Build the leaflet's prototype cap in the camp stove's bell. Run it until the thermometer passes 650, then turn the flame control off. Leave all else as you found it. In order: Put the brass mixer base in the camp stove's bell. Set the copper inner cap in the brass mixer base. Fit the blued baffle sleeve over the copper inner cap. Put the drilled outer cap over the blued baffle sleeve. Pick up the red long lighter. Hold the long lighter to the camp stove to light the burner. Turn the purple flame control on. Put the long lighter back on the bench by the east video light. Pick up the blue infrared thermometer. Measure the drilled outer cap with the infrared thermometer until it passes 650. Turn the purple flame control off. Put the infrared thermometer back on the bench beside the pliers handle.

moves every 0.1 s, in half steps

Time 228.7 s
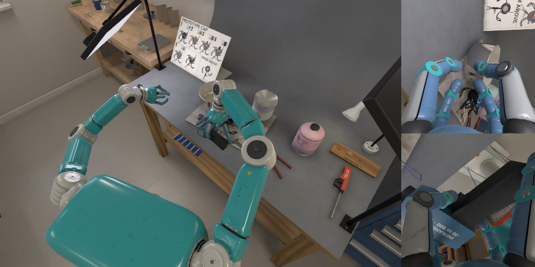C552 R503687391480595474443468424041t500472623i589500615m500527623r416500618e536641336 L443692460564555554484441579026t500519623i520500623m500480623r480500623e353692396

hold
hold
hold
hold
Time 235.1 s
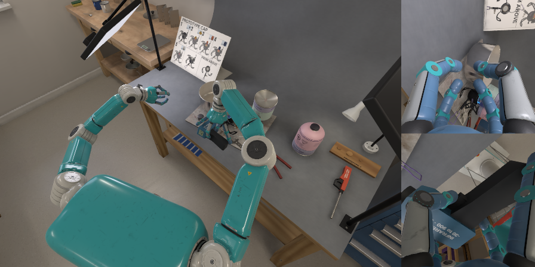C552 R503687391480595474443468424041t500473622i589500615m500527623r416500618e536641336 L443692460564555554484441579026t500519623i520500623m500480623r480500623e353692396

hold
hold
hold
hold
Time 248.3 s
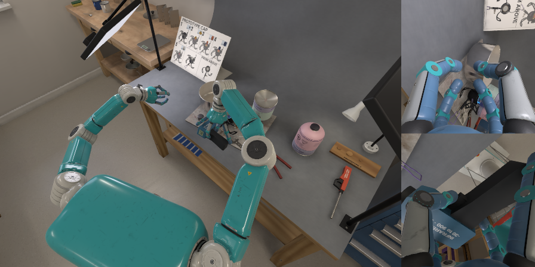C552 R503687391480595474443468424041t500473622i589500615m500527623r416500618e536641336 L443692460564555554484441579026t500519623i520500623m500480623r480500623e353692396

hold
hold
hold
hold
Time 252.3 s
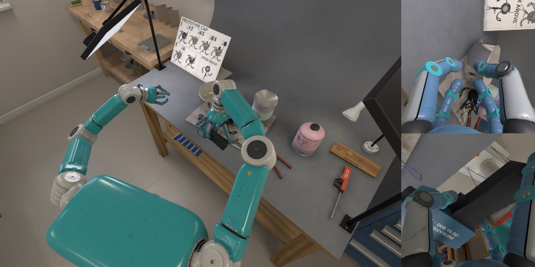C552 R503687391480595474443468424041t500473622i589500615m500527623r416500618e536641336 L443692460564555554484441579026t500519623i520500623m500480623r480500623e353692396

hold
hold
hold
hold
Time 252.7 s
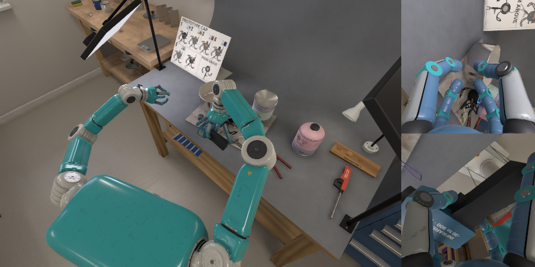C552 R503687391480595474443468424041t500473622i589500615m500527623r416500618e536641336 L443692460564555554484441579026t500519623i520500623m500480623r480500623e353692396

hold
hold
hold
hold
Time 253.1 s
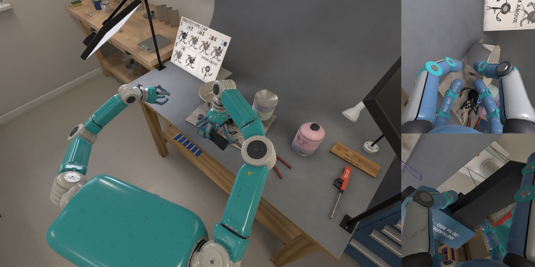C552 R503687391480595474443468424041t500473622i589500615m500527623r416500618e536641336 L443692460564555554484441579026t500519623i520500623m500480623r480500623e353692396

hold
hold
hold
hold
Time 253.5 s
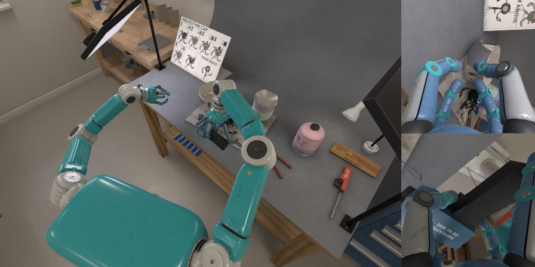C552 R503687391480595474443468424041t500473622i589500615m500527623r416500618e536641336 L443692460564555554484441579026t500519623i520500623m500480623r480500623e353692396

hold
hold
hold
hold
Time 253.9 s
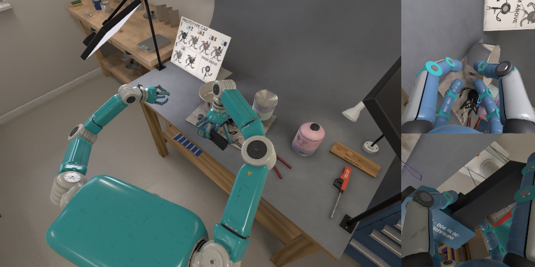C552 R503687391480595474443468424041t500473622i589500615m500527623r416500618e536641336 L443692460564555554484441579026t500519623i520500623m500480623r480500623e353692396

hold
hold
hold
hold
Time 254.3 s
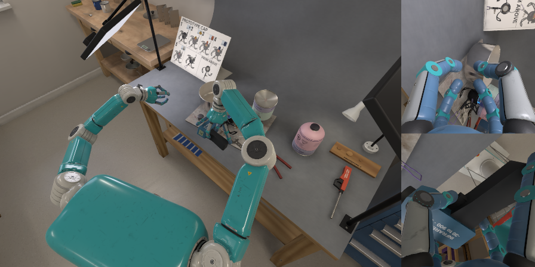C552 R503687391480595474443468424041t500473622i589500615m500527623r416500618e536641336 L443692460564555554484441579026t500519623i520500623m500480623r480500623e353692396

hold
hold
hold
hold
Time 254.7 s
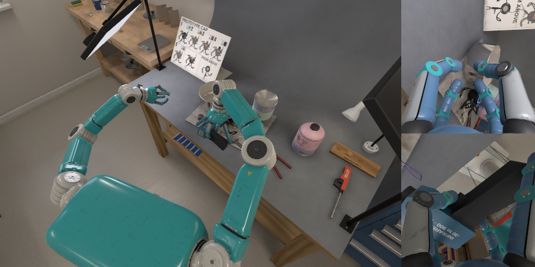C552 R503687391480595474443468424041t500473622i589500615m500527623r416500618e536641336 L443692460564555554484441579026t500519623i520500623m500480623r480500623e353692396

hold
hold
hold
hold
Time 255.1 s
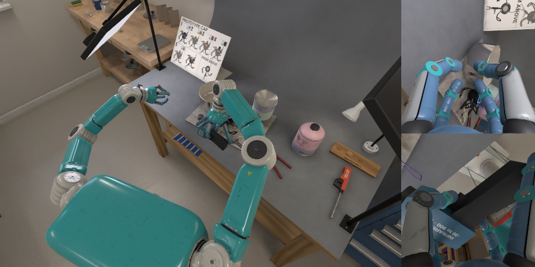C552 R503687391480595474443468424041t500473622i589500615m500527623r416500618e536641336 L443692460564555554484441579026t500519623i520500623m500480623r480500623e353692396

hold
hold
hold
hold
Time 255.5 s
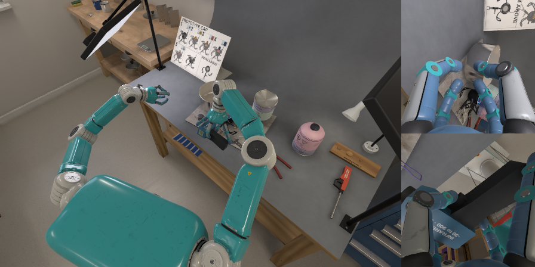C552 R503687391480595474443468424041t500473622i589500615m500527623r416500618e536641336 L443692460564555554484441579026t500519623i520500623m500480623r480500623e353692396

hold
hold
hold
hold
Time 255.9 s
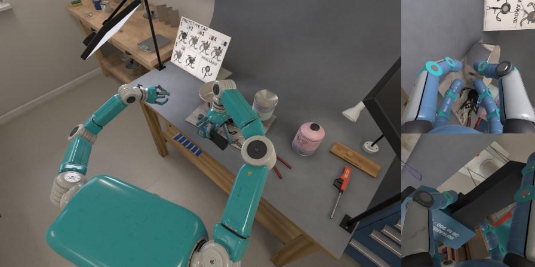C552 R503687391480595474443468424041t500473622i589500615m500527623r416500618e536641336 L443692460564555554484441579026t500519623i520500623m500480623r480500623e353692396

hold
hold
hold
hold
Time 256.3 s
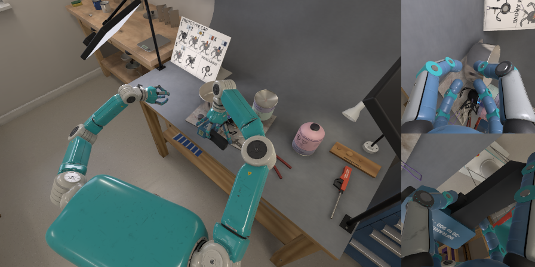C552 R503687391480595474443468424041t500473622i589500615m500527623r416500618e536641336 L443692460564555554484441579026t500519623i520500623m500480623r480500623e353692396

hold
hold
hold
hold
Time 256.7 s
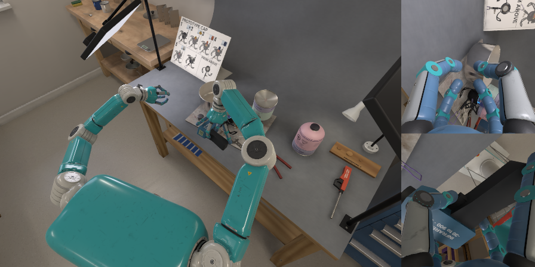C552 R503687391480595474443468424041t500473622i589500615m500527623r416500618e536641336 L443692460564555554484441579026t500519623i520500623m500480623r480500623e353692396

hold
hold
hold
hold
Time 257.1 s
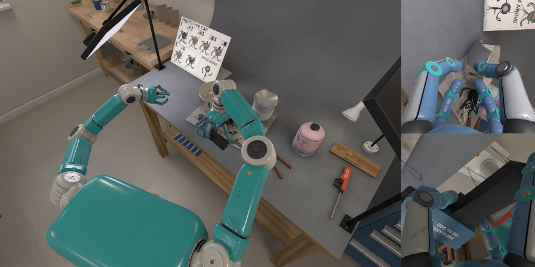C552 R503687391480595474443468424041t500473622i589500615m500527623r416500618e536641336 L443692460564555554484441579026t500519623i520500623m500480623r480500623e353692396

hold
hold
hold
hold
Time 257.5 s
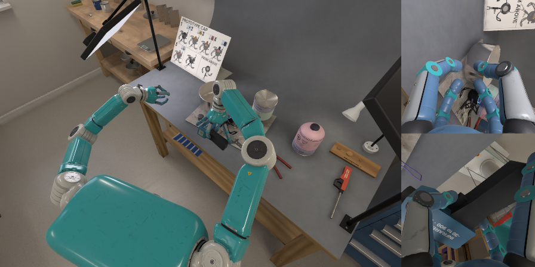C552 R503687391480595474443468424041t500473622i589500615m500527623r416500618e536641336 L443692460564555554484441579026t500519623i520500623m500480623r480500623e353692396

hold
hold
hold
hold
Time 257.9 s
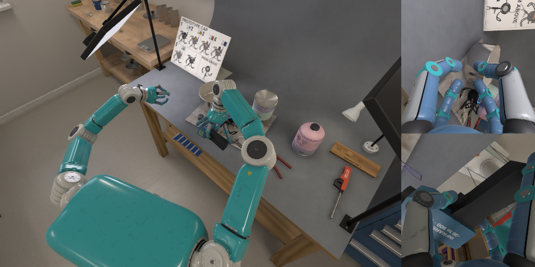C552 R503687391480595474443468424041t500473622i589500615m500527623r416500618e536641336 L443692460564555554484441579026t500519623i520500623m500480623r480500623e353692396

hold
hold
hold
hold
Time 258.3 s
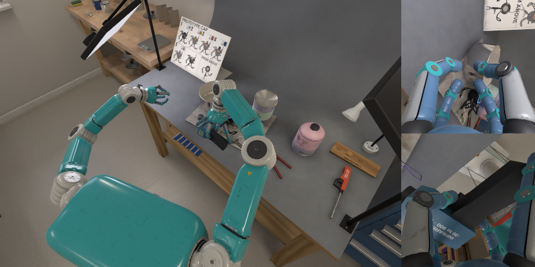C552 R503687391480595474443468424041t500473622i589500615m500527623r416500618e536641336 L443692460564555554484441579026t500519623i520500623m500480623r480500623e353692396

hold
hold
hold
hold
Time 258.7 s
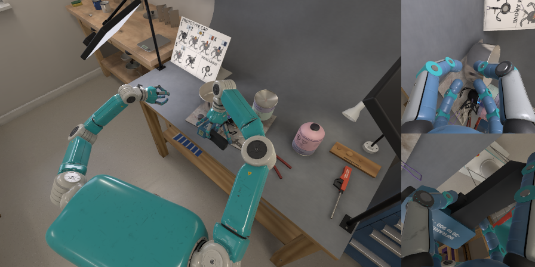C552 R503687391480595474443468424041t500473622i589500615m500527623r416500618e536641336 L443692460564555554484441579026t500519623i520500623m500480623r480500623e353692396

hold
hold
hold
hold
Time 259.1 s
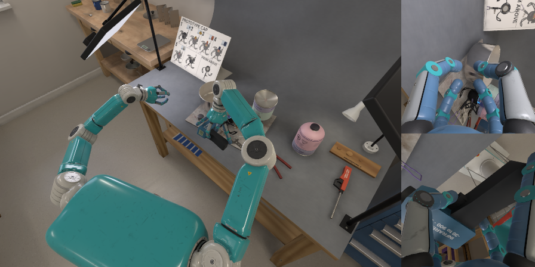C552 R503687391480595474443468424041t500473622i589500615m500527623r416500618e536641336 L443692460564555554484441579026t500519623i520500623m500480623r480500623e353692396

hold
hold
hold
hold
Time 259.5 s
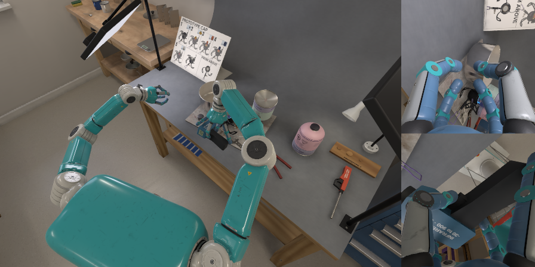C552 R503687391480595474443468424041t500473622i589500615m500527623r416500618e536641336 L443692460564555554484441579026t500519623i520500623m500480623r480500623e353692396

hold
hold
hold
hold
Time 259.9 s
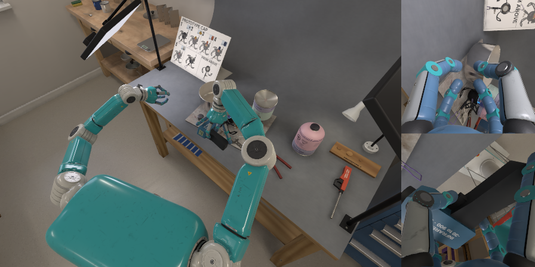C552 R503687391480595474443468424041t500473622i589500615m500527623r416500618e536641336 L443692460564555554484441579026t500519623i520500623m500480623r480500623e353692396

hold
hold
hold
hold
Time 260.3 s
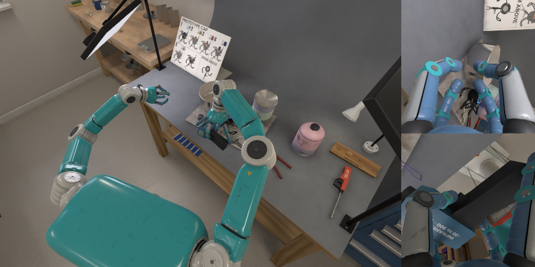C552 R503687391480595474443468424041t500473622i589500615m500527623r416500618e536641336 L443692460564555554484441579026t500519623i520500623m500480623r480500623e353692396

hold
hold
hold
hold
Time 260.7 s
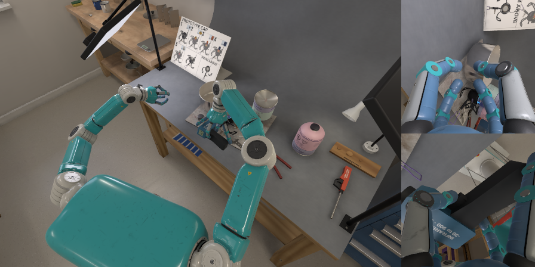C552 R503687391480595474443468424041t500473622i589500615m500527623r416500618e536641336 L443692460564555554484441579026t500519623i520500623m500480623r480500623e353692396

hold
hold
hold
hold
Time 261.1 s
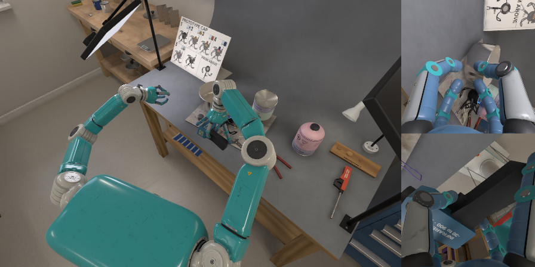C552 R503687391480595474443468424041t500473622i589500615m500527623r416500618e536641336 L443692460564555554484441579026t500519623i520500623m500480623r480500623e353692396

hold
hold
hold
hold
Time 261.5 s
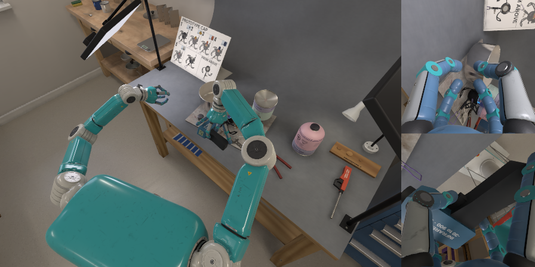C552 R503687391480595474443468424041t500473622i589500615m500527623r416500618e536641336 L443692460564555554484441579026t500519623i520500623m500480623r480500623e353692396

hold
hold
Rt500517493
hold
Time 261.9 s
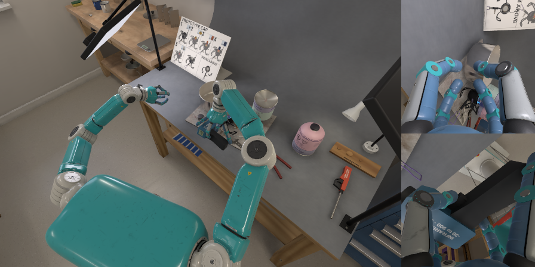C552 R503687391480595474443468424041t500473622i589500615m500527623r416500618e536641336 L443692460564555554484441579026t500519623i520500623m500480623r480500623e353692396

hold
hold
hold
hold
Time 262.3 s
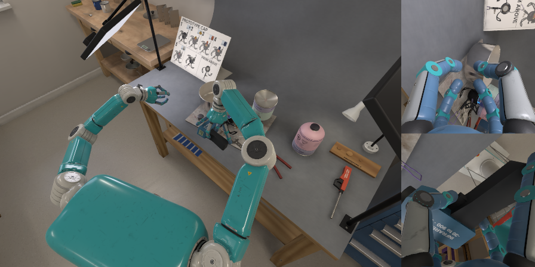C552 R503687391480595474443468424041t500473622i589500615m500527623r416500618e536641336 L443692460564555554484441579026t500519623i520500623m500480623r480500623e353692396

hold
hold
hold
hold
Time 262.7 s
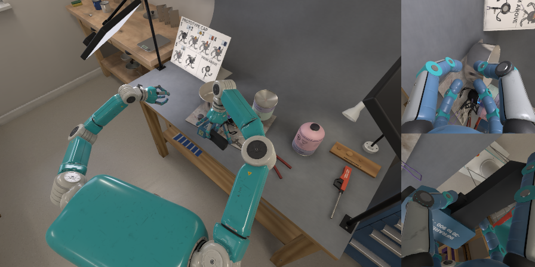C552 R503687391480595474443468424041t500473622i589500615m500527623r416500618e536641336 L443692460564555554484441579026t500519623i520500623m500480623r480500623e353692396

hold
hold
hold
hold
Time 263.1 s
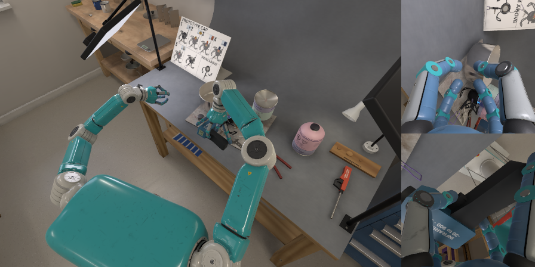C552 R503687391480595474443468424041t500473622i589500615m500527623r416500618e536641336 L443692460564555554484441579026t500519623i520500623m500480623r480500623e353692396

hold
hold
hold
hold
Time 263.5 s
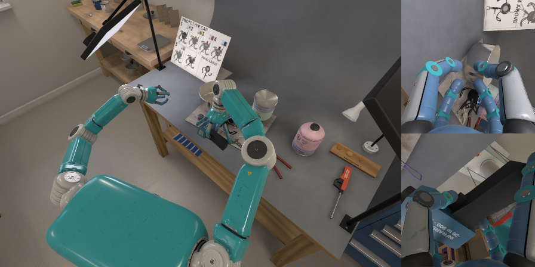C552 R503687391480595474443468424041t500473622i589500615m500527623r416500618e536641336 L443692460564555554484441579026t500519623i520500623m500480623r480500623e353692396

hold
hold
hold
hold
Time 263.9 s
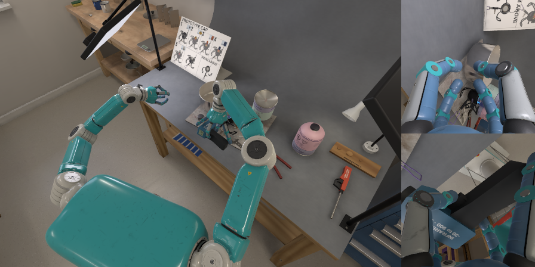C552 R503687391480595474443468424041t500473622i589500615m500527623r416500618e536641336 L443692460564555554484441579026t500519623i520500623m500480623r480500623e353692396

hold
hold
hold
hold
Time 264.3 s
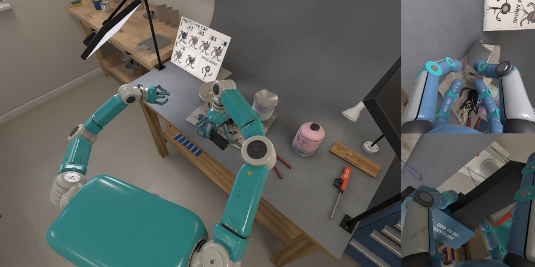C552 R503687391480595474443468424041t500473622i589500615m500527623r416500618e536641336 L443692460564555554484441579026t500519623i520500623m500480623r480500623e353692396

hold
hold
hold
hold
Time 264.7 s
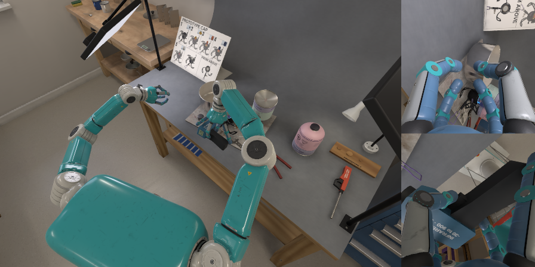C552 R503687391480595474443468424041t500473622i589500615m500527623r416500618e536641336 L443692460564555554484441579026t500519623i520500623m500480623r480500623e353692396

hold
hold
hold
hold
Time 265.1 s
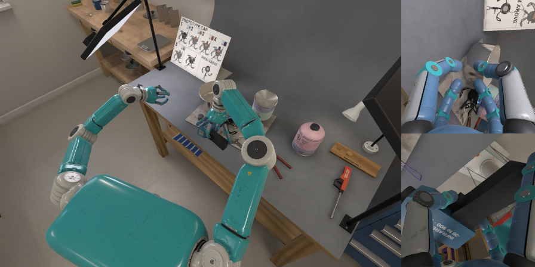C552 R503687391480595474443468424041t500473622i589500615m500527623r416500618e536641336 L443692460564555554484441579026t500519623i520500623m500480623r480500623e353692396

hold
hold
hold
hold
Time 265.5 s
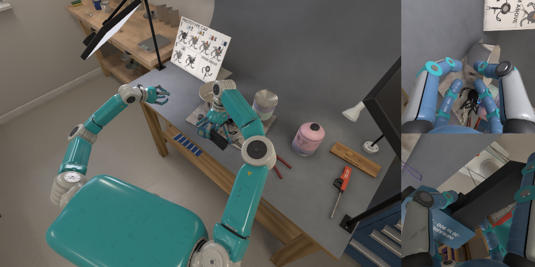C552 R503687391480595474443468424041t500473622i589500615m500527623r416500618e536641336 L443692460564554554484441579026t500519623i520500623m500480623r480500623e353692396

hold
hold
hold
hold
